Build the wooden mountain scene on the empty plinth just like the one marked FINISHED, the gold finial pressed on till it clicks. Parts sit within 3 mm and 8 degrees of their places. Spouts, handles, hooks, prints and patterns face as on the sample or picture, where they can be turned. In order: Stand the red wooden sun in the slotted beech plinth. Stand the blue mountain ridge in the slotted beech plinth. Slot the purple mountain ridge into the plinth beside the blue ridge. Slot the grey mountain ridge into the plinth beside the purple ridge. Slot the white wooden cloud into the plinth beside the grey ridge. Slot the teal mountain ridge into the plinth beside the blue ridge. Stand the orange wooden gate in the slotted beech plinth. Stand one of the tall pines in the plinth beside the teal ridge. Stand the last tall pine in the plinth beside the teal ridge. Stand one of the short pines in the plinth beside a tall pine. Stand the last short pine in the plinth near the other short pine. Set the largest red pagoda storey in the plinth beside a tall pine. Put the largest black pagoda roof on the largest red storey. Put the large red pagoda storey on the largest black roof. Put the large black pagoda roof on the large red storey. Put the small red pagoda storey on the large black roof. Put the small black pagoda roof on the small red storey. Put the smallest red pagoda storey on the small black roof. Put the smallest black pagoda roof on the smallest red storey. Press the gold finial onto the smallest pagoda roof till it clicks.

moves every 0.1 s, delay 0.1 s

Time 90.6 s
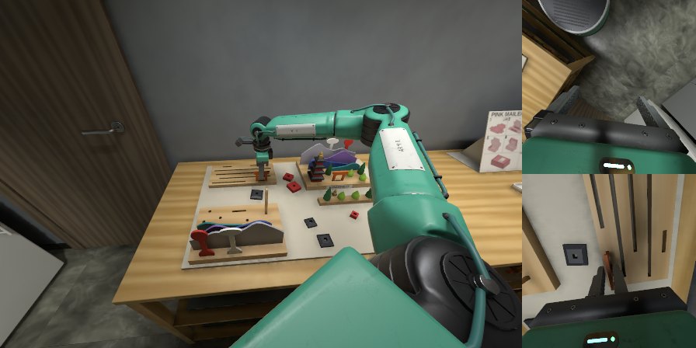C539 R502626401499600499492501600016e583550361 L372581255500600500417500444110e352547166 E466539

hold
R501499499500500500484
hold
hold
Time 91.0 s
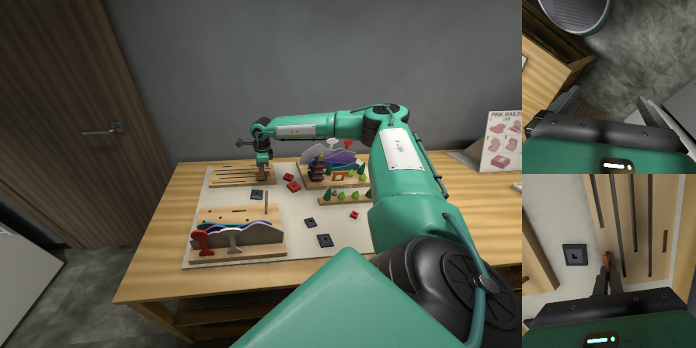C539 R502626401499600499492501600005e583550361 L372581255500600500417500444110e352547166 E466539

hold
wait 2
R500494499
R500488499
R499481496
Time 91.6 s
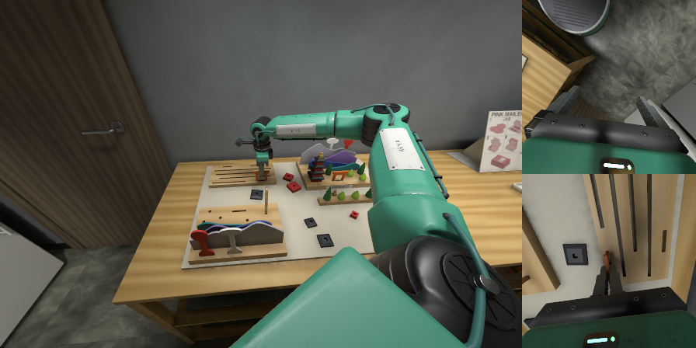C539 R502624401499600499492501600005e583549361 L372581255500600500417500444110e352547166 E466539

R497478491e499490499
R491478478e498488499
R485480466
R481486457
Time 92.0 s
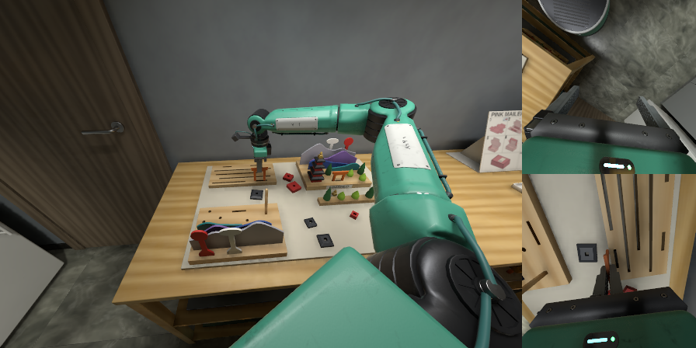C539 R498615393499600499492501600005e584545360 L372581255500600500417500444110e352547166 E466539

R479490453
R479495452500499500500
R479498452e484494504
R480501455e482493504
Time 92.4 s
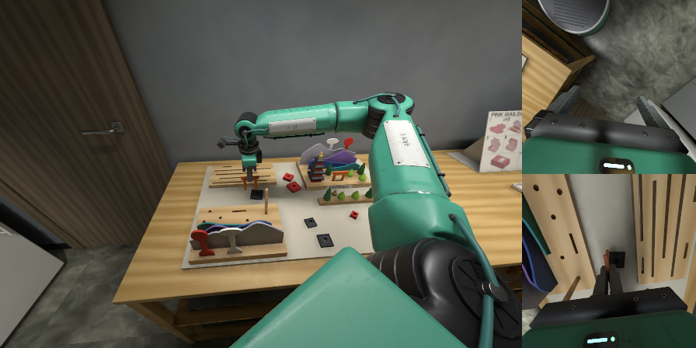C539 R488613372499600500492500600005e579542361 L372581255500600500417500444110e352547166 E466539

R481504459e481496505
R485507466e482500505
R490508474e485501504
R494508484e490500502
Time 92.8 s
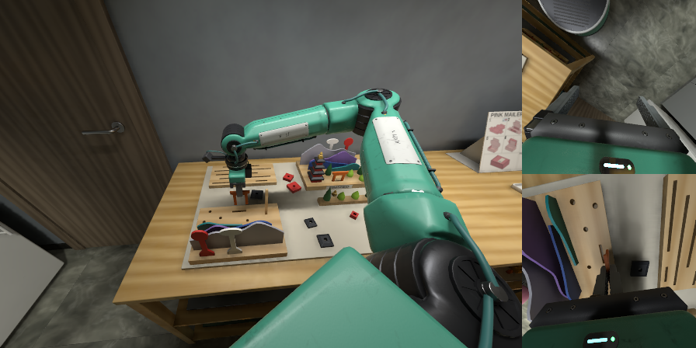C539 R481616357500600500492500600005e572541363 L372581255500600500417500444110e352547166 E466539

R498507492e494503502
R500504497e497502501
Re499502501
hold
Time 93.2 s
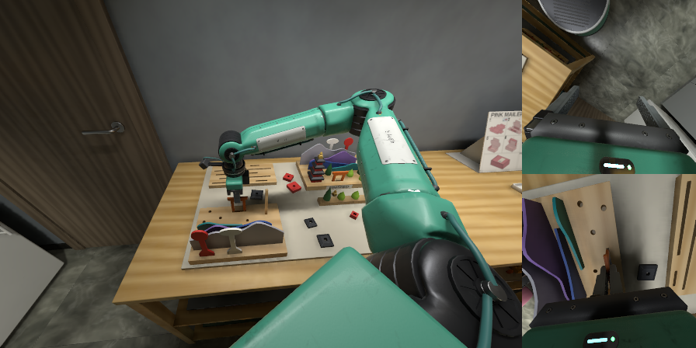C539 R481618355499600499492501600005e571542363 L372581255500600500417500444110e352547166 E466539

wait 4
R501499500
hold
hold
R501500500
R501501500
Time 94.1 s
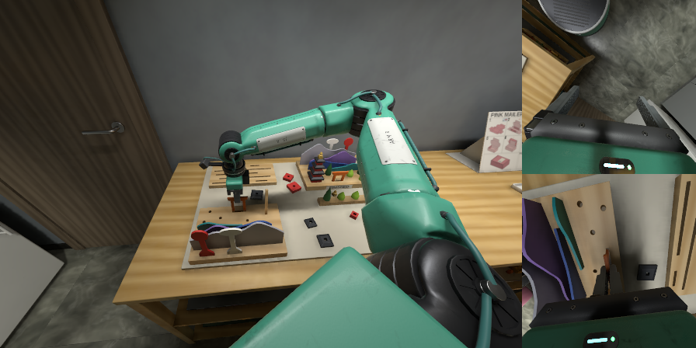C539 R481618356499600499492501600005e571542363 L372581255500600500417500444110e352547166 E466539

R501502500
R501503499
R501503499
R501503499
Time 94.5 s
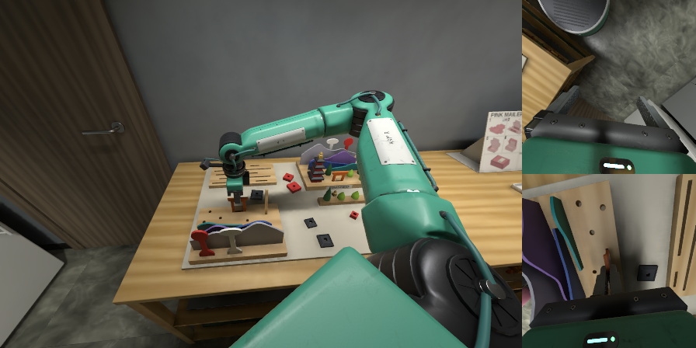C539 R481619356499600499492501600005e571543363 L372581255500600500417500444110e352547166 E466539

R501503500
R501504500
R501499499
hold
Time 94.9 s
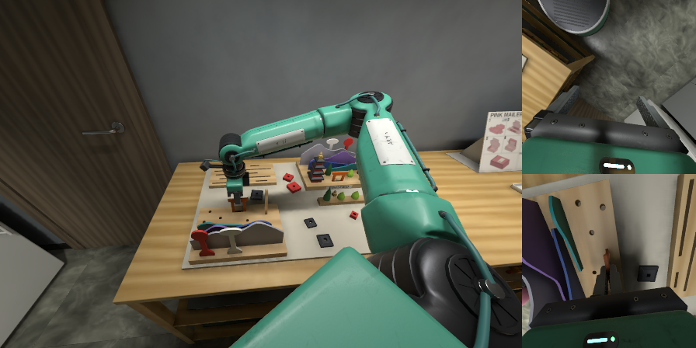C539 R481620356500600500492500600005e571543364 L372581255500600500417500444110e352547167 E466539

R501499500
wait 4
R501500499
hold
R500500498
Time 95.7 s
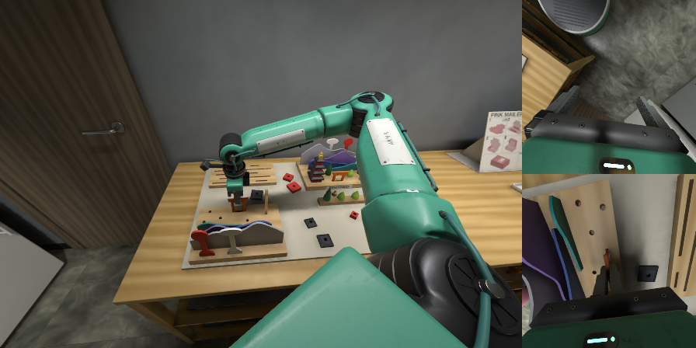C539 R481620356499600499492500600005e571543363 L372581255500600500417500444110e352547166 E466539

R501500498
hold
hold
R502500499
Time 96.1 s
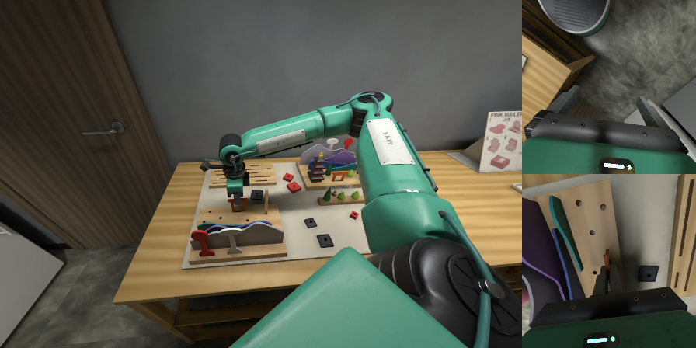C539 R481620355499600500492500600005e571543363 L372581255500600500417500444110e352547166 E466539

R502500500
hold
R501500501
hold
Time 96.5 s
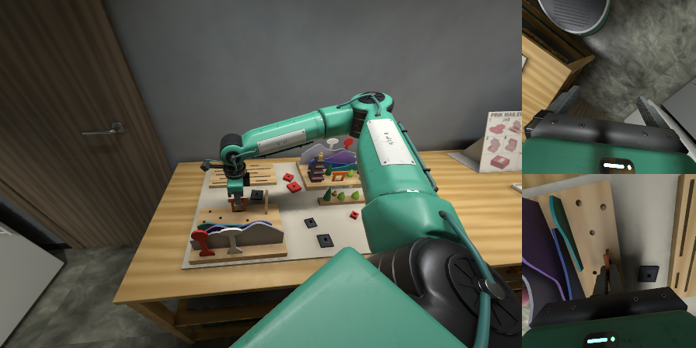C539 R481620355499600499492501600005e571543363 L372581255500600500417500444110e352547166 E466539

hold
hold
R502501500
R502503499
R502505499
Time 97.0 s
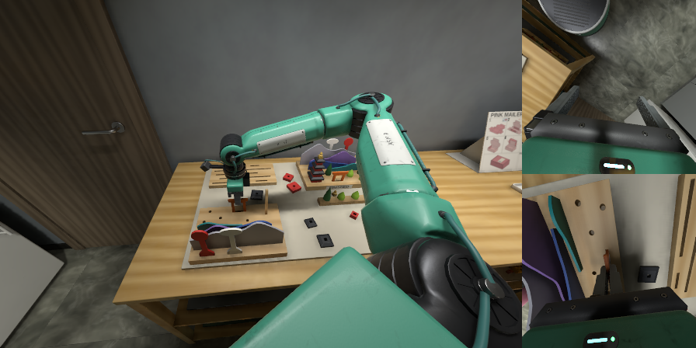C539 R481621356499600499492501600005e571544364 L372581255500600500417500444110e352547166 E466539

R502505499
R502505500
R502506500
R502506500
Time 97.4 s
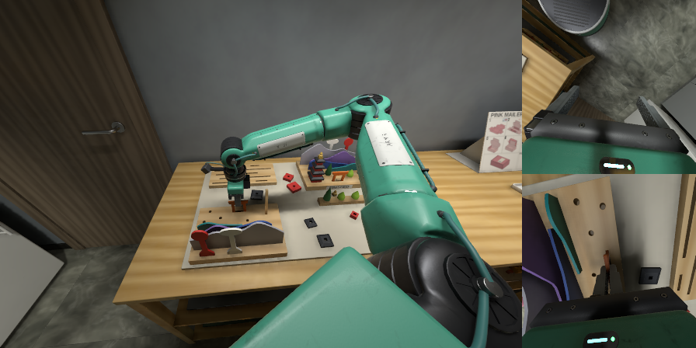C539 R481623356499600499492501600005e571545364 L372581255500600500417500444110e352547166 E466539

hold
R502501499
hold
hold
R501499500500500500500
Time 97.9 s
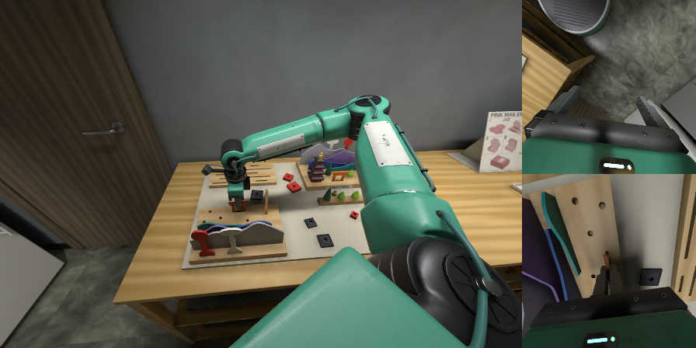C539 R481624356499600499492500600005e571545364 L372581255500600500417500444110e352547166 E466539

hold
hold
hold
R501499499500500500537
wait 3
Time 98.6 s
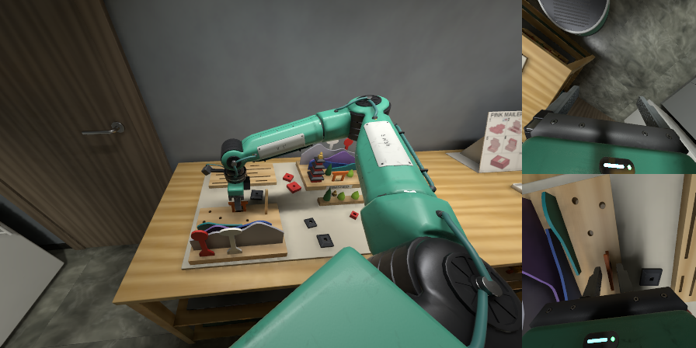C539 R481624355499600499492501600042e571545364 L372581255500600500417500444110e352547166 E466539

hold
hold
R501500500
hold
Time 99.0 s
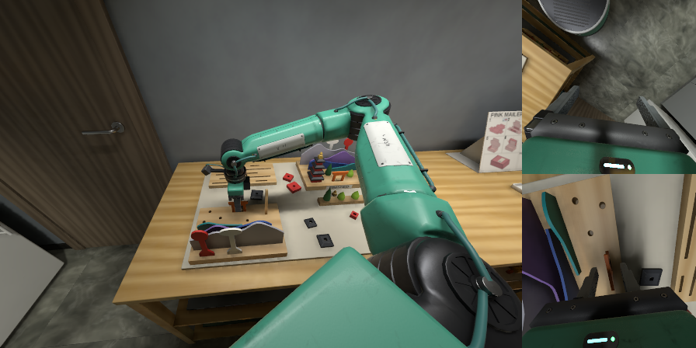C539 R481624355499600499492501600042e571545364 L372581255500600500417500444110e352547166 E466539

hold
hold
hold
hold
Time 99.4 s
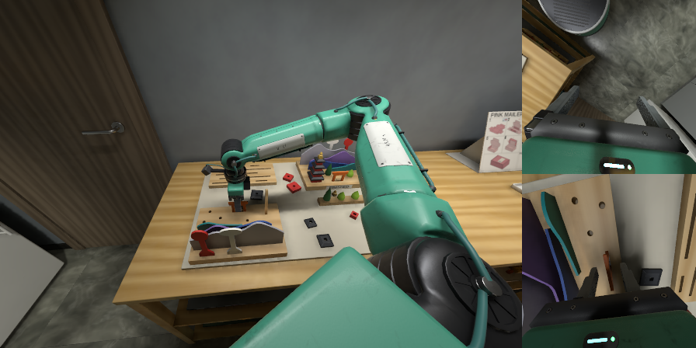C539 R481624356499600499492501600042e571545364 L372581255500600500417500444110e352547166 E466539

hold
hold
hold
hold
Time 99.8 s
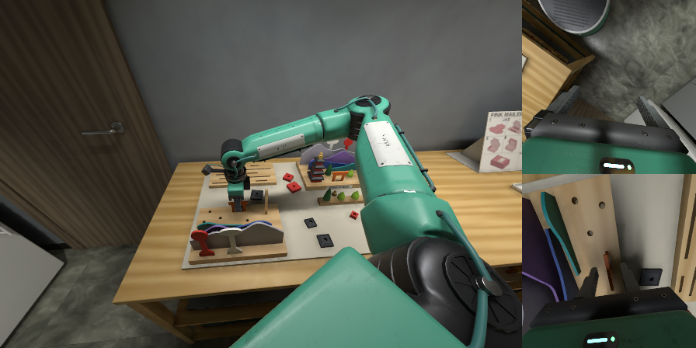C539 R481624356499600499492501600042e571545364 L372581255500600500417500444110e352547166 E466539

R501493499
R501485499500500499500
R502472499
R501461499
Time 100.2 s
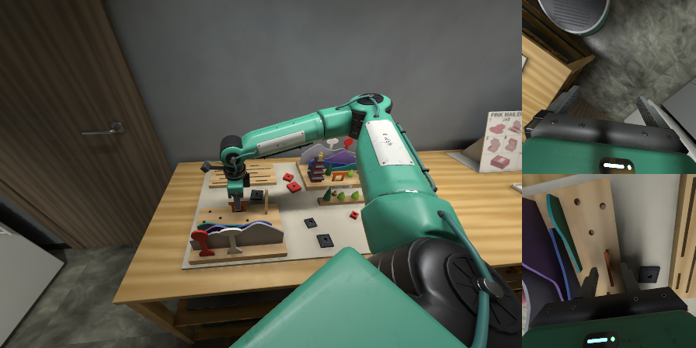C539 R481618355500600499492501600042e572543363 L372581255500600500417500444110e352547166 E466539

R501455499
R501454500e503480495
R501460500e502481495
R501468499
